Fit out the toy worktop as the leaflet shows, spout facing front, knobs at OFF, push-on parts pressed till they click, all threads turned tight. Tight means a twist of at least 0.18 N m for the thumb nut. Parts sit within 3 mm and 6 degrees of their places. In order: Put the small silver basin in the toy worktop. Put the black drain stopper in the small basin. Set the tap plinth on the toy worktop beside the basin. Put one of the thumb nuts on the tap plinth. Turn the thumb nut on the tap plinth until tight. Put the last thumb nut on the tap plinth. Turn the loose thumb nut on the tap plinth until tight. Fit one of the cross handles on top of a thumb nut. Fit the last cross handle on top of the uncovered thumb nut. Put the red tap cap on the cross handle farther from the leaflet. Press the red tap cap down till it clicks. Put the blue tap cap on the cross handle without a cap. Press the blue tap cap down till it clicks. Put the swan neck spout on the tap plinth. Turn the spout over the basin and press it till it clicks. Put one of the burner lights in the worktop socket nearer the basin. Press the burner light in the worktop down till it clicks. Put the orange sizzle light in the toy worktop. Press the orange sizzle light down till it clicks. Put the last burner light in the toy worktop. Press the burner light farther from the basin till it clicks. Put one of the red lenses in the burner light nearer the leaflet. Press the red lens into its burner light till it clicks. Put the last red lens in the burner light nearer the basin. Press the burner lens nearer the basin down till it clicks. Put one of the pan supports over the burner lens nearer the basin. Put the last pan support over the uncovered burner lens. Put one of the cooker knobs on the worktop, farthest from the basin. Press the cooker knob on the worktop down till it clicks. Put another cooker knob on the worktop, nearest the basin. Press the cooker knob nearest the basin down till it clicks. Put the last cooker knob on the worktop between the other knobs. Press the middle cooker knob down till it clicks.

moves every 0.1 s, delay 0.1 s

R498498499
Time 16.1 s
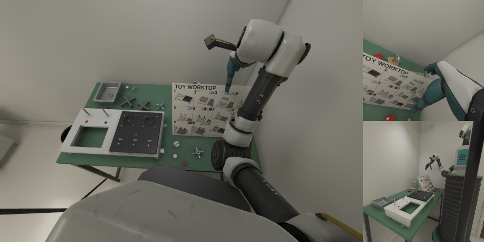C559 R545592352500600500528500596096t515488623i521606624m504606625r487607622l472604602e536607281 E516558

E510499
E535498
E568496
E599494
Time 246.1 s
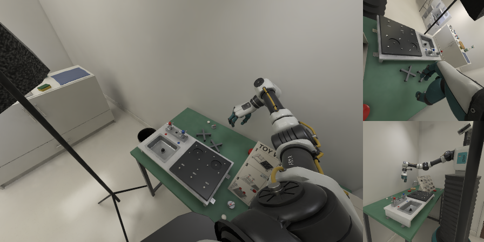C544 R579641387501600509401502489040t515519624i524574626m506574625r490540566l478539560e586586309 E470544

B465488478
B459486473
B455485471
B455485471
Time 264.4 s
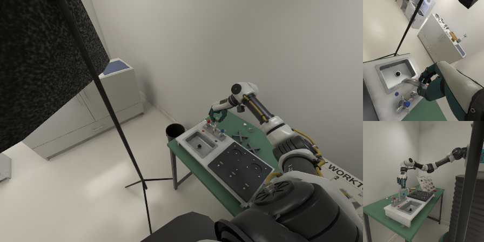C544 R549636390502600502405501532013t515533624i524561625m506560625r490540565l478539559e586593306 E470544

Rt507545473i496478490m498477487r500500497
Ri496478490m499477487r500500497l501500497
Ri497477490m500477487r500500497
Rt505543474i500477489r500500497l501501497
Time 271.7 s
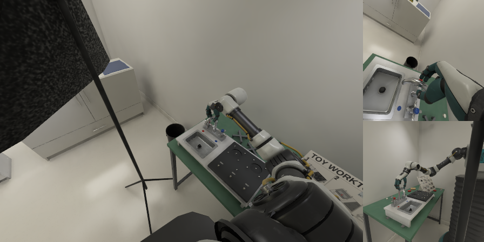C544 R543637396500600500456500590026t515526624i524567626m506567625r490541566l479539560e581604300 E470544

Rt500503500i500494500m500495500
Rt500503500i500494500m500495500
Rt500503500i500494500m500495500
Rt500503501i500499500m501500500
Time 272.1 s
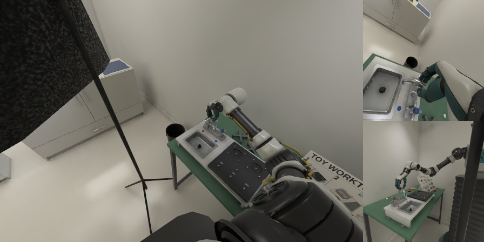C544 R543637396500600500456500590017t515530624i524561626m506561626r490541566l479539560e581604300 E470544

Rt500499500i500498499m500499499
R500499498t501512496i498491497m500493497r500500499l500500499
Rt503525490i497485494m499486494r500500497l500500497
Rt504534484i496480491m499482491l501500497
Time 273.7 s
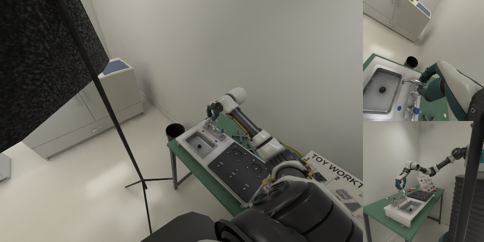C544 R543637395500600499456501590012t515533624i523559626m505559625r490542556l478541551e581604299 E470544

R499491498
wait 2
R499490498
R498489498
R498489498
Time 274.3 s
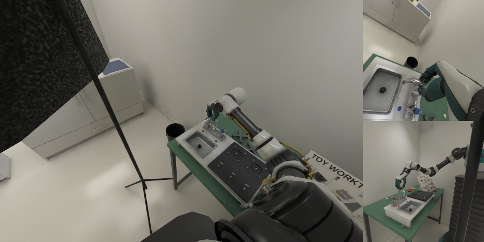C544 R543637395500600499456501590012t514533624i523559626m504560625r490542556l478541551e582603299 E470544

hold
R500498496499500500500
hold
R501501500
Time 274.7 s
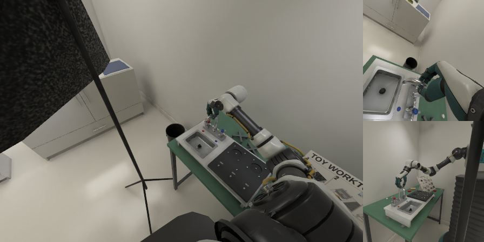C544 R542634396500600500456500590011t515533624i522559626m504559625r490542556l478541551e582603301 E470544

hold
R500499498500497500500
R500499496499493500500
R501500495499489501500
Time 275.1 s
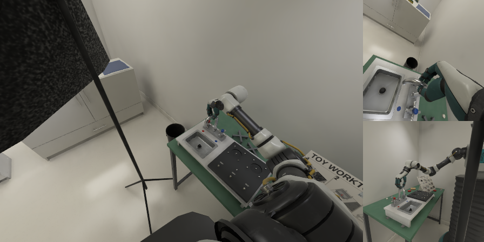C544 R543634395500600500454500589011t515533624i522559626m504559625r490542556l478541551e583602301 E470544

R502502496499488501500
R503502497499488501500
R503502498498488501500
R502501498499490501500
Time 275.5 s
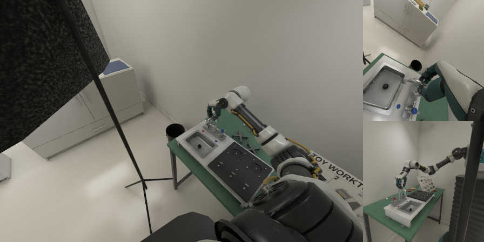C544 R544635394499600498441501580011t515533624i522559626m504559625r490542556l478541551e585599302 E470544

R501500498499492500500
Rt504533485m501484492r500501499l500501499
R500498499500498500500
hold
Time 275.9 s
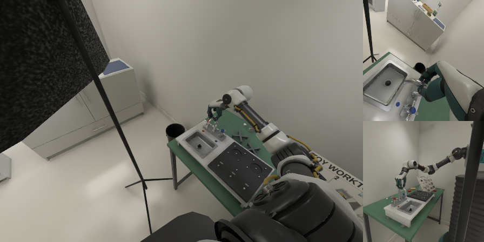C544 R544636394499600497433502575011t515533624i522559626m506559625r490542556l478542551e585598303 E470544

hold
hold
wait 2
Rt502517494i499490496m498491496
R499499498t500501500i500499500m500499500
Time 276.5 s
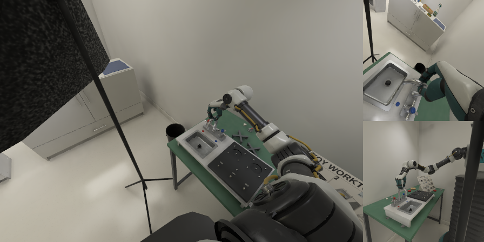C544 R545636394499600497433501574012t515532624i523559626m507559625r490543555l478542550e585598303 E470544

Rt500498500i500502500m500502500
Rt500497500i499504500m501504500
Rt500495500i500508500m500507500r500499502l500499501
Rt500495500i500507500m499507500r500498506l501498505
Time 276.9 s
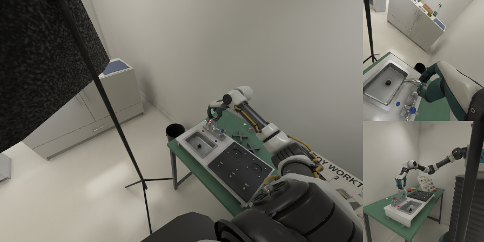C544 R545636394498600497433501574020t515528624i523563626m508563625r490542556l478542551e585598302 E470544

Rt500498500i501504500m499504500r500499505l500498504
Rr500498504l501498506
Rr500499505
Rl501499504
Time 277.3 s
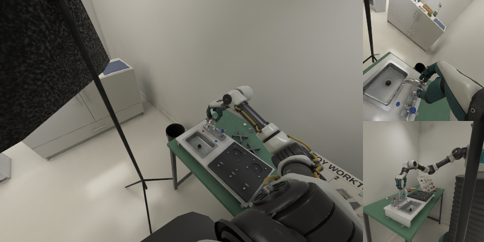C544 R545636394498600497433501574026t515526624i524567626m507567625r490540562l478539557e585598302 E470544

Rr500501503
Rr500500502
R499496499
R499493499r500500501
R499489499501500499500
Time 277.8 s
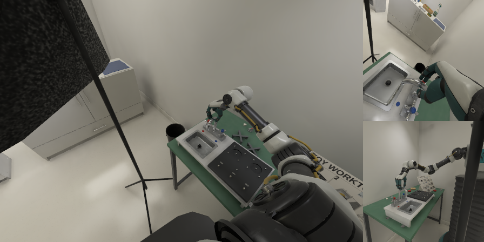C544 R545636394498600497433501574026t515526624i524567626m507567625r490540566l479539559e585597303 E470544

R499486499502501499500
R499486498503502499500
hold
hold
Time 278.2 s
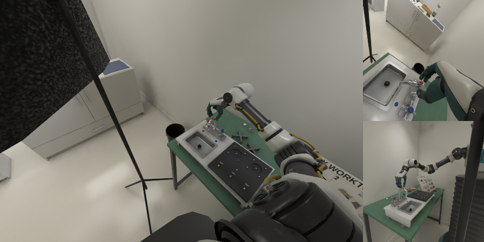C544 R545632394500600500434500575026t515526624i524567626m507567625r490540566l479539559e588595302 E470544

hold
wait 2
Rt500505500i500494499m500495500
R499498499t500509500i500494499
Rt500506500i500495500m500495500
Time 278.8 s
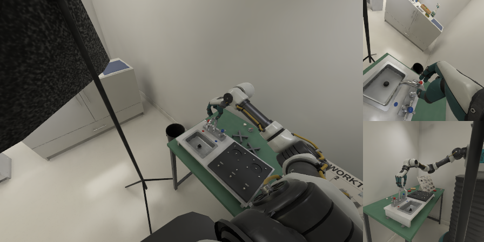C544 R545632394500600500435500576021t515529624i524564625m507565625r490540566l479539559e588595302 E470544

Ri500496500m500495500
Rt500502500i500496500m500495500
Rt501508498i499497499m499496499r500500499
R499498499t500502500i500499500m500499500r499500500
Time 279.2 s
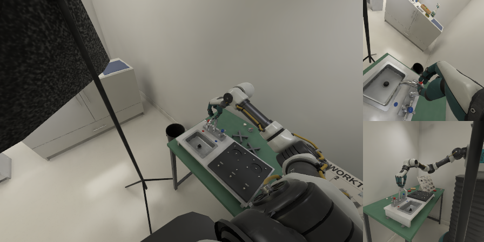C544 R545631394500600500435500576010t515534624i524559625m507559625r490540566l479539559e588595302 E470544

Rt501511496i499494498m499494497r500500499l500501499
Rt500497501i501501501m500501501r500500501l500501500
Rt501512496i499495498m500494497r500500499l500500499
Rt499493502i501503501m500503501r500500501l500500501
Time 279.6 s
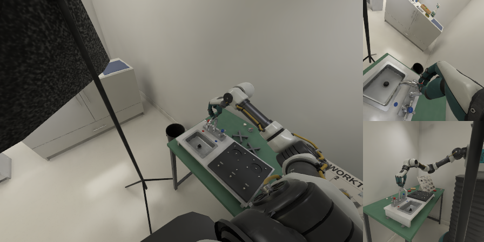C544 R544631394500600500435500576001t516540622i523556625m506556624r490540566l478539559e588595302 E470544

R498499498500501499500t499495502m500502501
R497499497
R497500497
R498501498500501500500
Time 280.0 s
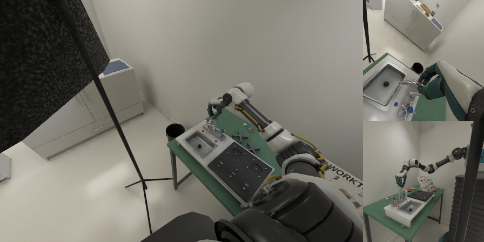C544 R544632394500600500435500576007t515536624i524558625m506558625r490540566l478539560e588596302 E470544

R499502499
R499502499
R499501499
R499501499
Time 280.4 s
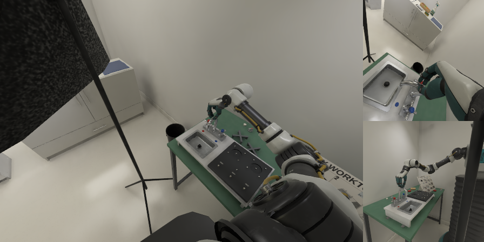C544 R544633394500600500436500577008t514535624i524558625m506558625r490540566l478539560e587596302 E470544

R500501500
hold
R500500500
hold
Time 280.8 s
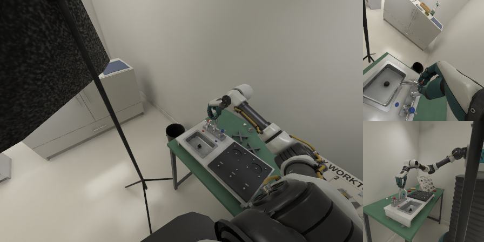C544 R544634394500600500436500577008t515535624i524558625m506558625r490540566l478539560e587597302 E470544

hold
Rt501500500
hold
hold
R500502500m501501501
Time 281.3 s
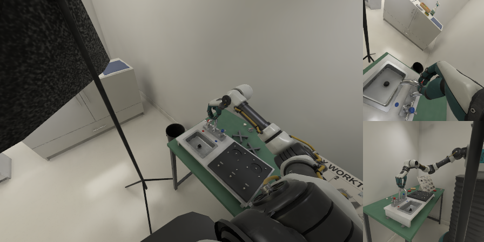C544 R544634394500600500436500577008t515535624i524558625m506558625r490540566l478539560e587597302 E470544

R500504500t500501500
R501505500
R501506500t499501500
R501508501
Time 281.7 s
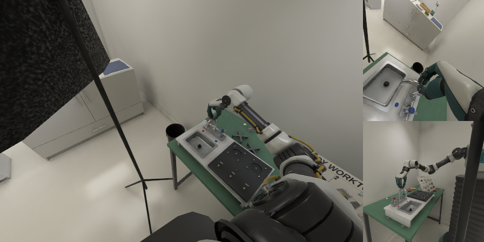C544 R544634395500600500436500577009t516535625i524558625m507559626r490540566l478539560e587597302 E470544

R501509501t498501500m499499500
R502510501i499499500
R501508500t498504499m499497499
Rt499506498i499496500
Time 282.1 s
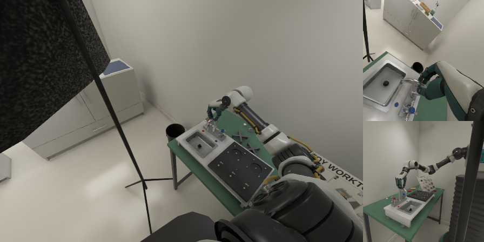C544 R545637395500600500436500577015t515531626i524561626m506560626r490540566l478539560e586599302 E470544

Rt499507498m500496498
Rt500507498
Rt500507498i499497499
Rt501508498m500496498
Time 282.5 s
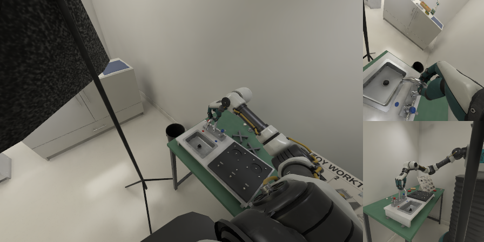C544 R545638394500600500436500577012t514532625i524559626m506560626r490540566l478539560e585599301 E470544

Ri500497499
Rt501509498i500496499m500495498
hold
Rt501502498i500504498m499503498
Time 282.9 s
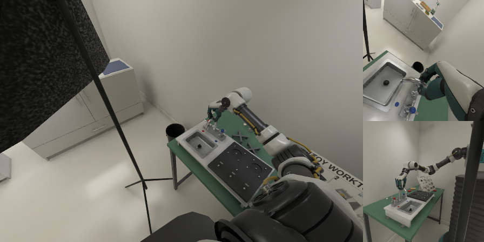C544 R545638394500600500436500577012t514533625i524559626m507560626r490540566l478539560e585599301 E470544

Rt501497498i500509498m499508498
Rt501495498i500511498m499509498
Rt501493499m500507500
Rt500494501i500503501m500503501
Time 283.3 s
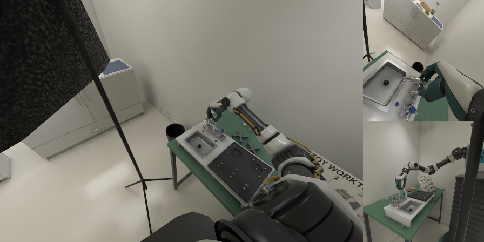C544 R545638395500600500436500577023t515530623i524568624m506568624r490540566l478539560e585599301 E470544

hold
Ri500499501
Rt500499501m500499501
hold
R498497498499500502500
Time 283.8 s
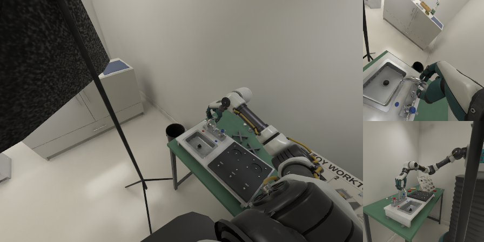C544 R545637395500600500436500577030t515525624i524569625m506569625r490540566l478539560e585599301 E470544

R496496496499500501500
R494495494504500496500
R491496492509500489500
R490496491513499485500
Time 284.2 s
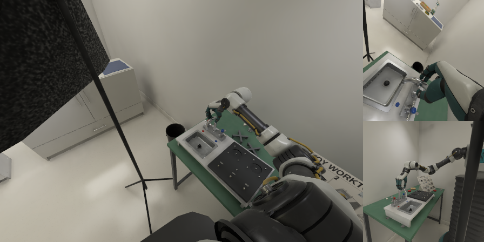C544 R543637393505600504436500577029t515525625i524569625m506569625r490540566l478539560e586600299 E470544

R490498491514500484500
R490500492514500484500
R491501493512500485500
R494500496508500490500
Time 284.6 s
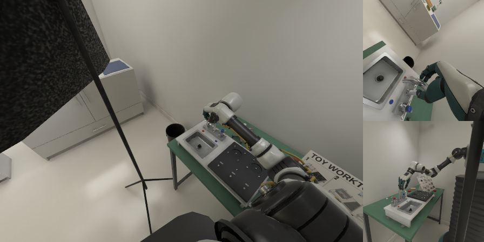C544 R541636391525594521436500577029t515525625i524569625m506569625r490540566l478539560e580610295 E470544

hold
hold
R500499499
Rt500502500m500498500
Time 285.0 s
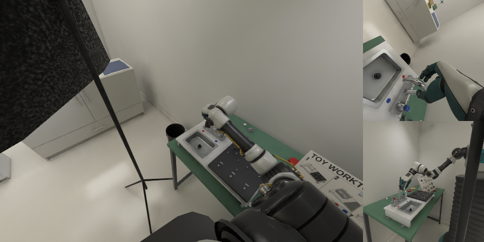C544 R540637391529593524436500577029t515525625i524569625m506569625r490540566l478539560e578612294 E470544

Rt500506500i500496500m500495500
Rm500495500
Rt500506500i500496500m500495500
Rt500505500i500496500m500495500
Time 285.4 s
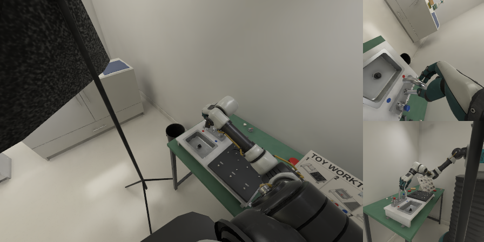C544 R540637391529593524436500577019t515530625i524565625m506563626r490540566l478539560e579612293 E470544

Rt500505500i500496500m500495500
Rt500500499i500495500m500499499
Rt500500499i500495500
Rt501510497i499497499m500495498r500500499
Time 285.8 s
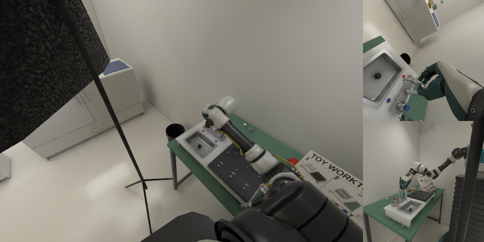C544 R540637391529593524436500577016t515531625i524561626m506562625r490540566l478539560e579612294 E470544

Rt502524492i498493497m500489496r500500497l501500498
Rt504535486i497488495m499484493
R501498500499500501500t504535485i498485494m499483492r500500497l501501497
R502497501498500502500t504533485r500500497
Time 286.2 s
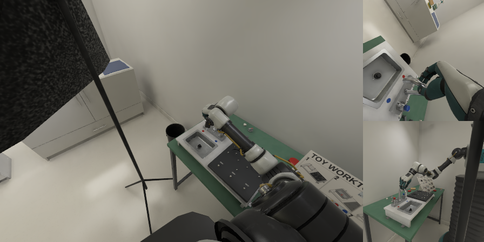C544 R541636391529593524436500577012t515535624i523561625m505561625r490540563l479540557e579611294 E470544

R503497502498500502500i498484494r500500497l501500498
Rm500482491r500500497l500500498
Rt503532485r500500497l500500498
R499499499
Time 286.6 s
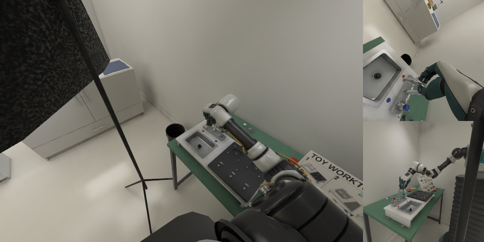C544 R541636391527594522436500577012t516535624i524561625m506561625r490540560l479540555e580610295 E470544

Rr500501497l500501498
hold
hold
R499500500r500501499l500501498
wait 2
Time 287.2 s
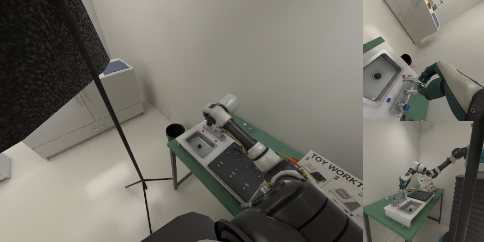C544 R541636392527594523436500577012t516535624i524561625m507561625r490541557l478542552e580610295 E470544

Rr499501499
hold
R501501499500498500500
R501503499500497500500
R502504499
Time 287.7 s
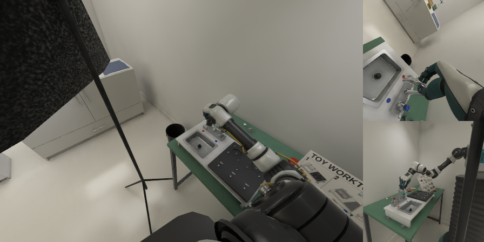C544 R542636392527594523435500576012t516535624i524561625m507561625r490542556l478542551e582609295 E470544

R501505500
hold
R501505501
hold
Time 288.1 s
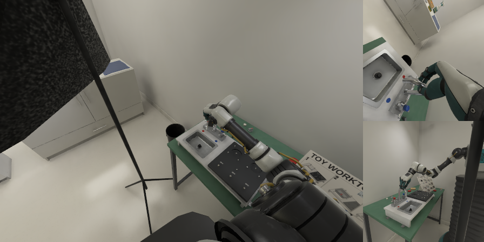C544 R542636392526594524434499575012t516535624i524561625m507561625r490542556l478542551e582609295 E470544

hold
hold
hold
R502506501
R502507501
hold
R502507501
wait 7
Ri497485494m498481490r500501500
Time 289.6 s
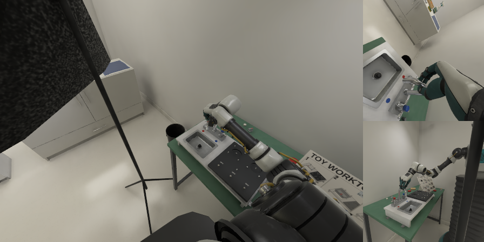C544 R542636392526594524433499575012t516535624i524561625m507561625r490542556l478542551e582609295 E470544

hold
hold
Rm504483491
hold
